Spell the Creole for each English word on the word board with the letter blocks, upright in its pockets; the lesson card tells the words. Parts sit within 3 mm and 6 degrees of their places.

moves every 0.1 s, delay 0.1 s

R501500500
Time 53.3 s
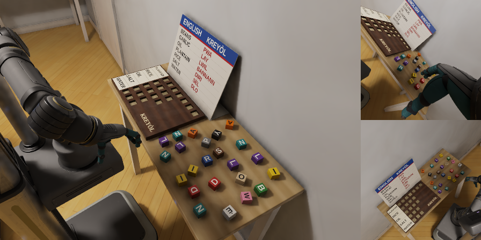C544 R463627355500600500580500560081t513490603i518589604m503589605e394579396

B500498494
B501492479
B501486461
B501483451
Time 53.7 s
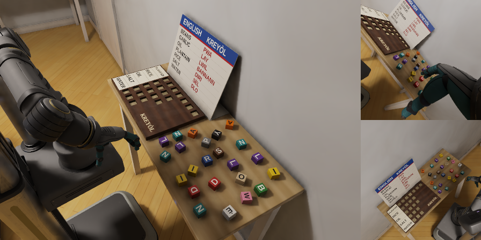C544 R463627349500600500583500555081t513490603i518589604m503589605e396579394

B501483452
B501487464
B500494482
hold
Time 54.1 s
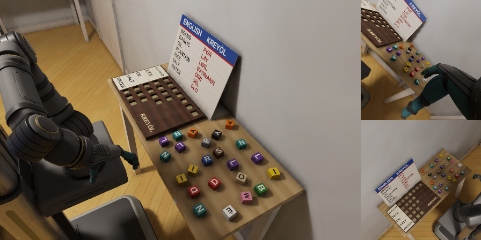C544 R462628338500600500589500546081t513490603i518589604m503589605e401579391

R500499502
hold
hold
hold
R509503503500503500500t500502501i500498501m500497500
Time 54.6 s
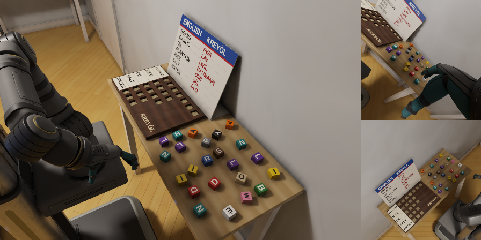C544 R462627339500600500589500546081t513490603i518589604m503589605e400579391

R518508507500506500500t500508501i500492501m500492500
R532514512500510500500t500511501i500489501m500488500
R543519516500513500500t500513500i500488500m500488500
R552523519500515500500t500511500i500489500m500488500
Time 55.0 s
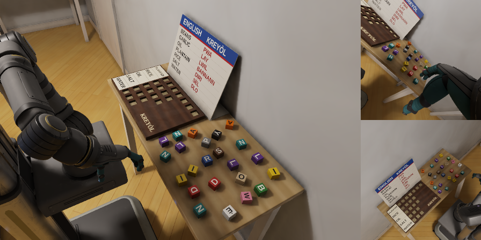C544 R469631341500600500592500539068t513499605i518579606m503580605e401579391

R556526521500516500500t500512500i500489500m500488500
R557526522500516500500t500503500i500499500m500498500
R558526522500516499500t500512499i500495499m500498499
R558526522499516499500t500502500i500498500m500498500
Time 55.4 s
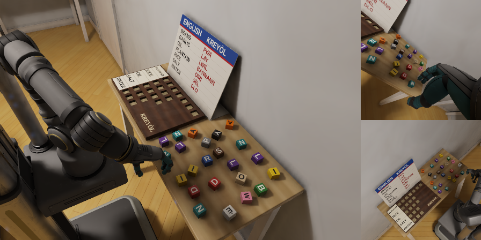C544 R489640348499600500598501520048t513510605i518570606m503570605e407577389

R558526522499516499500t500504500i500495500m500495500
R558526522500516499500i500497500m500496500
R557526521500515499500t500509499i500494500
R557526521500515499500t501521496i500487498m500494499
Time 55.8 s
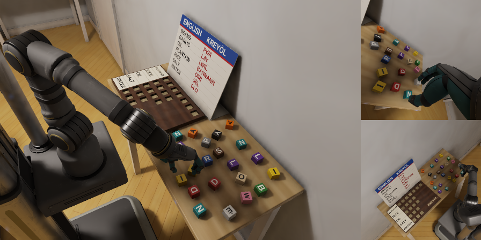C544 R510649356499600500600501500038t513515604i518565605m503565605e420576385

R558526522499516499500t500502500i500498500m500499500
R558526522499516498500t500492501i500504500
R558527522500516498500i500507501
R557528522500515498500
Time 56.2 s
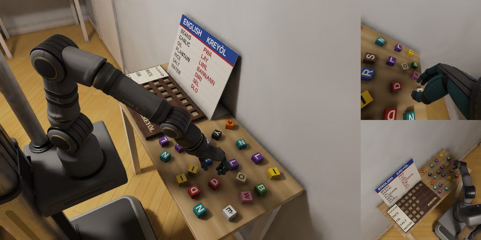C544 R530659363499600500598501480031t513519604i518562605m503564605e438579382

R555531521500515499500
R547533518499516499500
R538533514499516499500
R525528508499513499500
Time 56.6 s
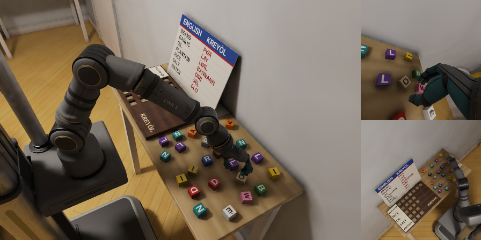C544 R549670370499600501592501462037t513515605i518564605m503564605e457588388

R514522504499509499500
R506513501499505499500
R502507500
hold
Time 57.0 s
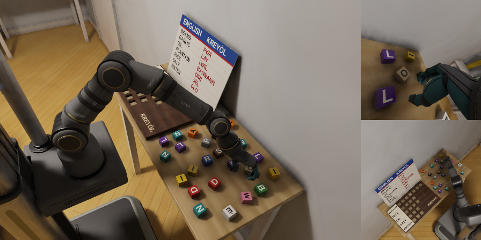C544 R554678372500600500588500452037t513515605i518564605m503564605e462593393

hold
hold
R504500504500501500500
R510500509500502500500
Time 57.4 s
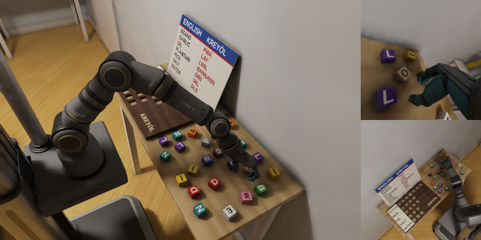C544 R554678372500600500588500452037t513515605i518564605m503564605e463593393

R516501516500503500500
R520500519500503500500
R518501517500503500500
R514500513500502500500
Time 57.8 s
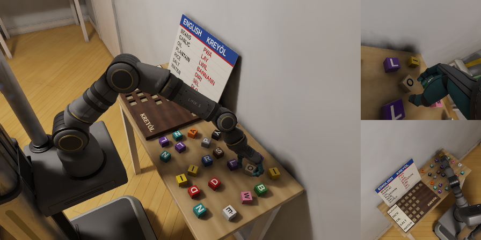C544 R561678378500600500586500449037t513515605i518564605m503564605e467597396

R508500507
R504499503
R501500501
hold
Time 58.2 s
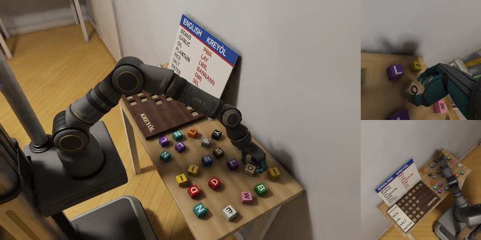C544 R563679380500600500585500448037t513515605i518564605m503564605e468599397

hold
R501508501500501500500t500506500i500495500m500496500
R502515501
R502514501t500506500i500495500m500496500
Rt500505500i500494500m500496500
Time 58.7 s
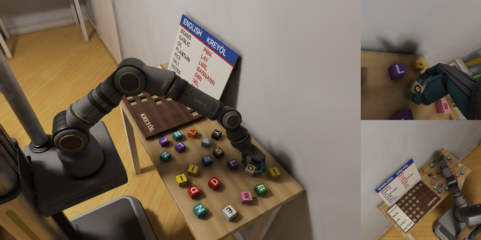C544 R563682380500600500585500447028t513519605i518560606m503560605e469601398

Rt500499500i500499500m500496500
Rt500503499i500498499m500501500
R500498500t500508498i500496498m500500499
R500495500t501512497i500493498m500499499
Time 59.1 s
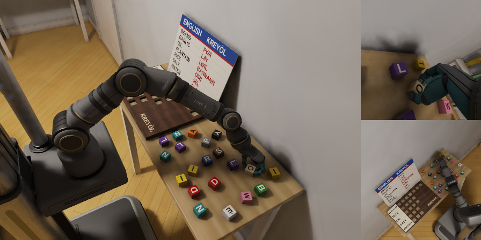C544 R563683380500600500585500447027t513520604i518559605m503560605e469601398

R500487500t501512497m500497499
R500480500t501511498
R500476500t501510498i499492499
R500477500
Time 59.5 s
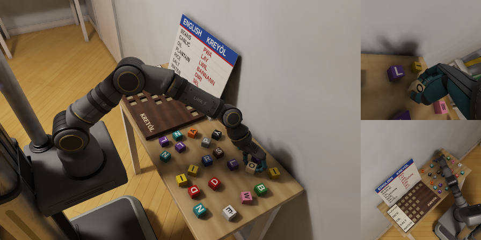C544 R563677380500600500585500447026t513521604i518559605m503560605e468599397

R500484500
hold
hold
hold
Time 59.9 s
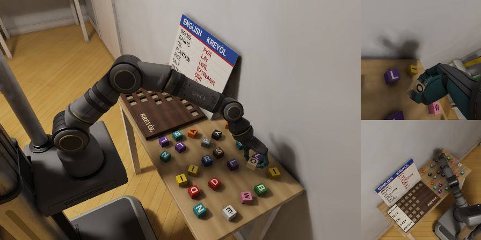C544 R563673380500600500585500447026t513521604i517559606m503560605e467598397

R495494504500501501500
R489489509501503501500
R476486519501505502500
R464488528501507503500
R455491536501507504500
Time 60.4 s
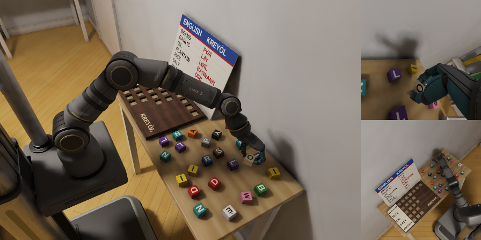C544 R560670384499600501583501444026t513521604i517559606m503560605e463595399

R451495539501507504500e467479511
R449498540501507504500e468482508
R449499540500507504500e469484506
R448500540500508505500
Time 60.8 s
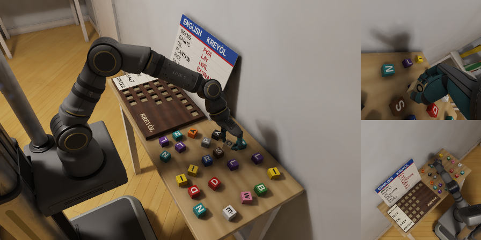C544 R543667397495600502578505437026t513521604i517559606m503560605e451587403

R449500540500508505500
R449500541501507505500
R449500541501507505500
R449500541500507505500
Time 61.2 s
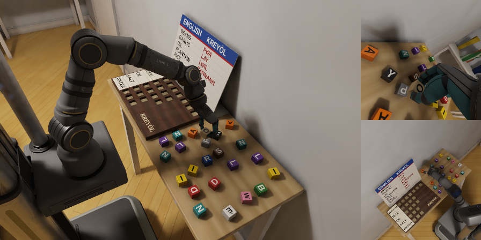C544 R522667414490599504571510430026t513521604i517559606m503560605e439582405

R449500540500508505500
R449500541500507505500
R448500540500507505500
R448500541500507505500
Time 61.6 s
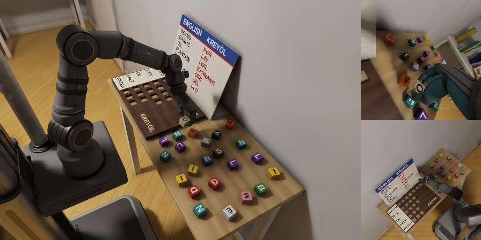C544 R503667429485599505563514424026t513521604i517559606m503560605e434580405

R449500541500508504500
R449500541500507504500
R449500540500507505500
R449500540500507505500
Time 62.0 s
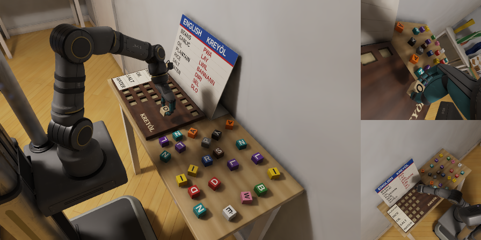C544 R486667442482598507556516419026t513521604i517559606m503560605e431581408

R449500541500507505500
R449501541500507505500
R451503539500507505500
R456508535500506504500
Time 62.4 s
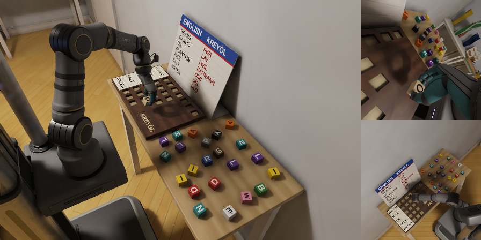C544 R465668460477597508547519414026t513521604i517559606m503560605e429583415

R463512529500505504500
R476515519500503503500
R489516509
R497512502
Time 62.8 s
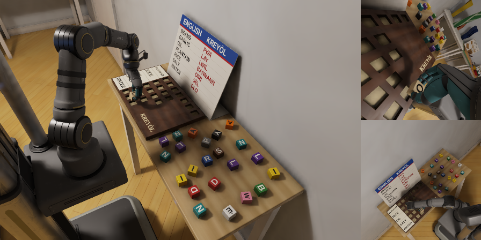C544 R453671469474596509541520411026t513521604i517559606m503560605e428586421

R500507499
hold
hold
hold
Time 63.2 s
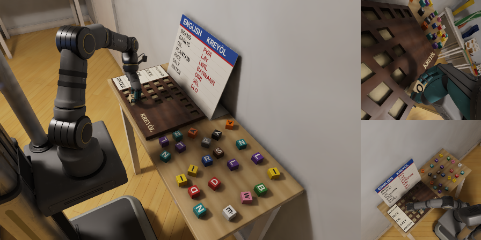C544 R452675470473596510541520411026t513521604i517559606m503560605e428587422

hold
hold
R501499499
R502499499
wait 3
R500499498
R499499498500501500500
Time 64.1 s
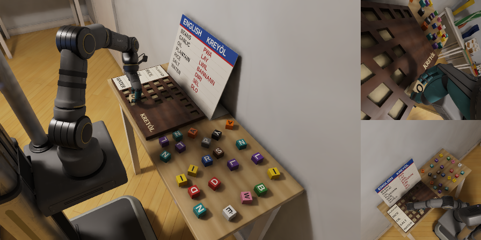C544 R453675469473596510541520411026t513521604i517559606m503560605e428587422

R499502498
R500506498
R502507499
R503505499
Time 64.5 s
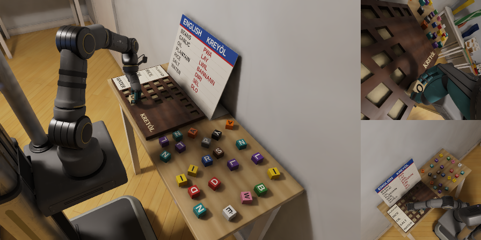C544 R452676469474596510540520411026t513521604i517559606m503560605e428587422

R504502499
R503501498500500499500
R502502499499500496500
R499503500498500492500
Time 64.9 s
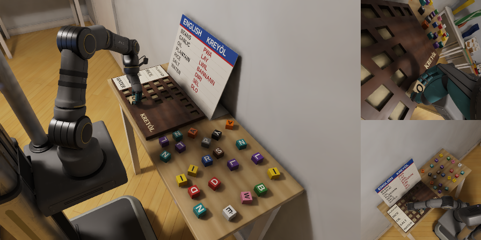C544 R453677469474596510540520411026t512521604i517558606m503560605e428588423

R496504501496500487500
R495505501495500483500
R496504501496500487500
Rt503511498i500493498
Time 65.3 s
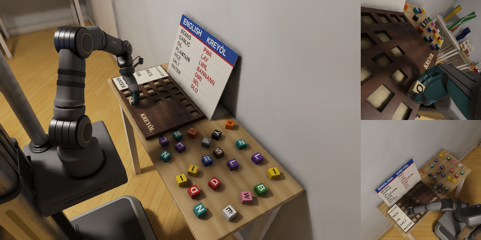C544 R452679469492600504543507410026t512520604i517558606m503559605e424589425

R500500499500500498500
hold
hold
R499501500499500496500t502508499i500494499m500498500
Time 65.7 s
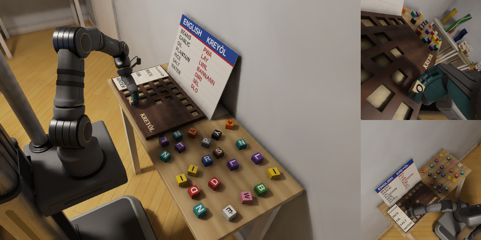C544 R452679469494600504543506410026t513520604i518558605m503559605e424589426

R498502500497500492500t500503500i500498500m500499500
R498502500t500499500i500501500m500501500
R500501500499500496500t500499500i500501500
Rt500498500i500502500m500502500
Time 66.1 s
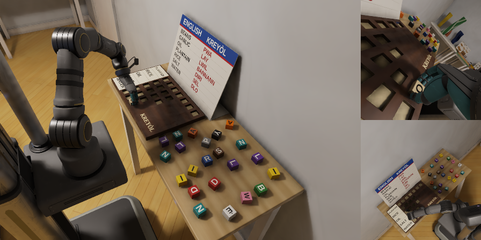C544 R451680469501600501543501410029t513518605i518559606m503560605e422590427

R501500499t500498500i500502500m500503500
Rt500497500i500503500m500504500
R501499499t500497500i500504500m500502500
R501494499i500503500
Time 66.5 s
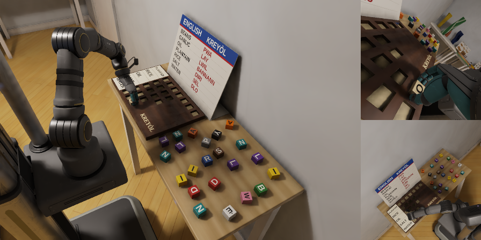C544 R451680469502600501543500410034t512516605i518562606m503564605e422590427

R501488498
R505481494
R510477489500499500500
R520479477500498500500
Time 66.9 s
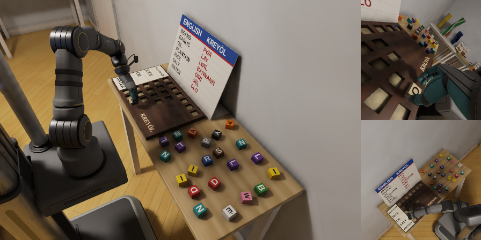C544 R453674468502600502544501410037t512515605i518564606m503564605e422588423

R529485466499496500500
R537491456499496501500
R540495452499495501500
R542498450499495500500
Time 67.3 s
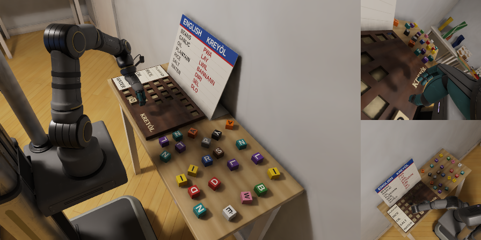C544 R464670453501600501548501412037t512515605i518564606m503564605e424582413

R542499450499495500500
R542499450499496500500
R542499450500496500500
R542500450500495500500
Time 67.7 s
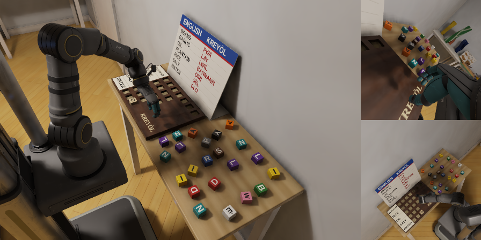C544 R478670437501600501553500415037t512515605i518564606m503564605e426579405

R542500450500495500500
R542502450499495500500
R541504451499496500500
R537510457499495500500
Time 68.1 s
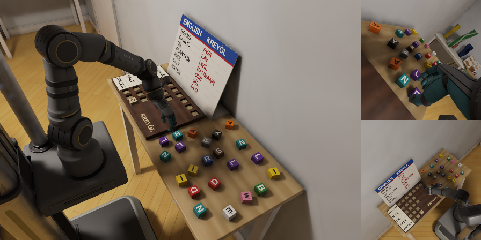C544 R494671417500600501558501419037t512515605i518564606m503564605e428577397

R531516464499495500500
R521518476
R512517487500497499500
R505512495
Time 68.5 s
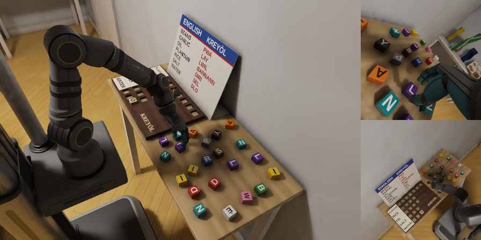C544 R503676407499600500562500422037t512515605i518564606m503564605e431578399

R502507498
hold
hold
hold
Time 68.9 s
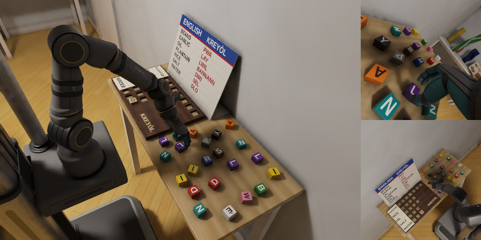C544 R503678406500600500563500422037t512515605i518564606m503564605e432579400

hold
hold
hold
R500500501
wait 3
R500509500t500504500i500496500m500498501
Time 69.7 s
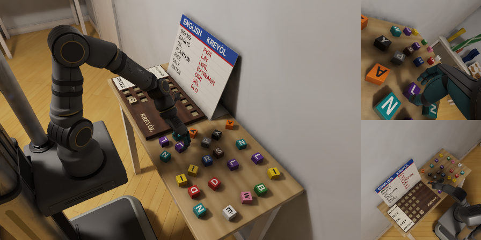C544 R503678406500600500563500422037t512515605i518564606m503564605e432579400

R500516500500501500500t500507500i500494500m500496501
R499515500i500494500m500495500
Rt500506500i500493500m500494500
Rt500501499i500497499m500499499
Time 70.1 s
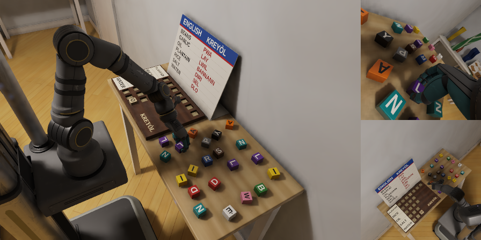C544 R503683407500600500562500422027t512520605i518559606m503559606e434580403

Rt501506498i500496498m500499499
R501498499t501511497i500494498m500498499
R501495499t501514497i499493498m500497499
R501487499t501512497m500496499
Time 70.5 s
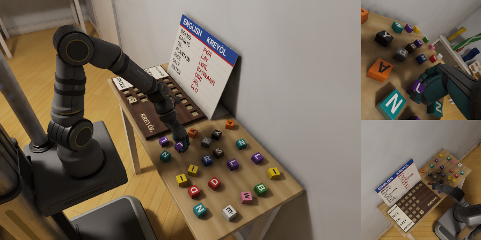C544 R503682406500600500562500422026t512521604i518559605m503559605e434580403

R501480500i499492498
R501476500
R500477500
R500485500
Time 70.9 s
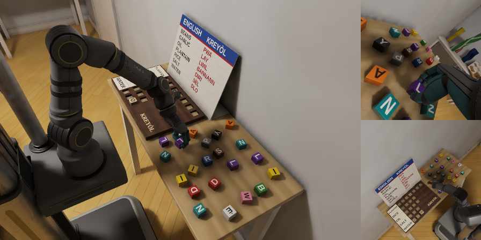C544 R503674406500600500562500422026t512521604i517559605m503559605e430578397

hold
hold
hold
R499494504500496501500
R496488511500491502500
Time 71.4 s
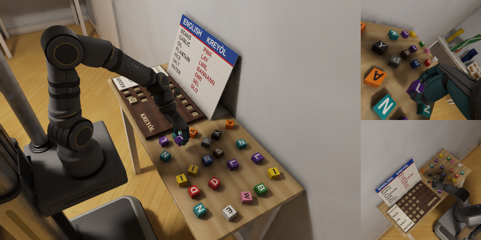C544 R503673406500600500563500422026t512521604i517559605m503559605e429577396

R490486525501486503500
R485488537502482504500
R481491547502479505500
R480494550502478505500
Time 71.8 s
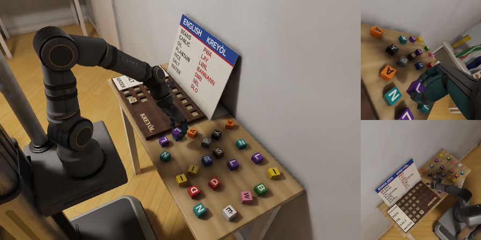C544 R499668416496600501576503435026t512521604i517559605m503559605e426576392

R479497552503479504500
R479499552503479504500
R479500552503479504500
R479500553504479504500
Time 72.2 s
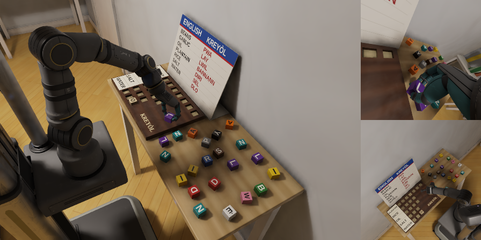C544 R492667433492600502589508455026t512521604i517559605m503559605e425576393

R479500552505479504500
R478500552505479504500
R479500552505479504500
R479500552505479504500
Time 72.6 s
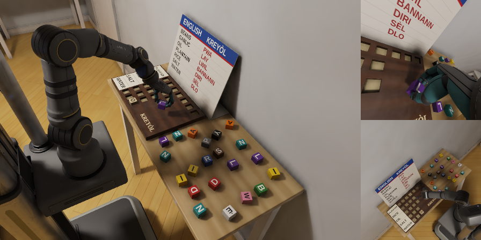C544 R483667455485599504597515484026t512521604i517559605m503559605e426577400

R479500552505479504500
R479500552506479504500
R479500552506479504500
R479500552506479503500
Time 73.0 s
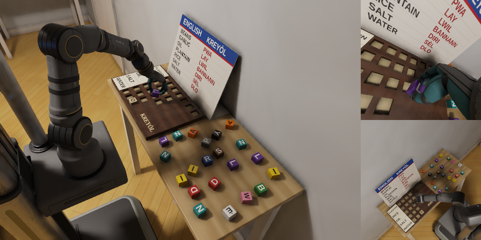C544 R475667475480598505597520511026t512521604i517559605m503559605e427579406

R479501551507479503500e502509522
R480503551507480503500
R482508546507482503500
R485512539506486503500
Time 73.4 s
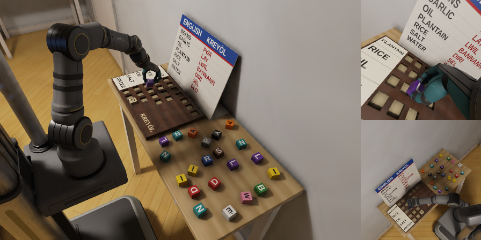C544 R467668494475597506590521537026t512521604i517559605m503559605e428583415

R491515524504491502500
R496515511
R500511502
R501506499
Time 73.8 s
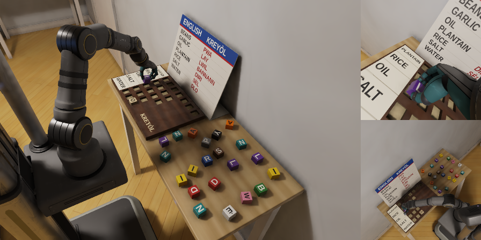C544 R463673502472596507585522548026t512521604i517559605m503559605e430586420

R501502499t500511498
hold
hold
hold
